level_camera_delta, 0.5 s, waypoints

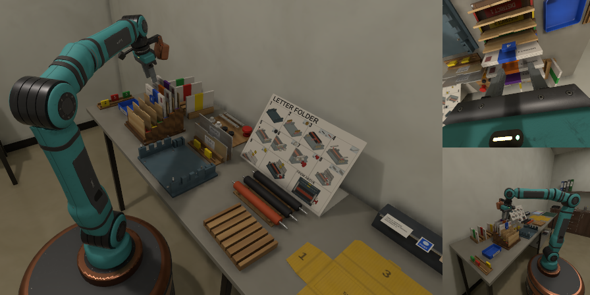R -274 545 1226, 18 97 15, -63 0 78, 48. Camera 802, 4 59 80, 100 -6 0

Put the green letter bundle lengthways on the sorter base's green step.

R559524688490506513479
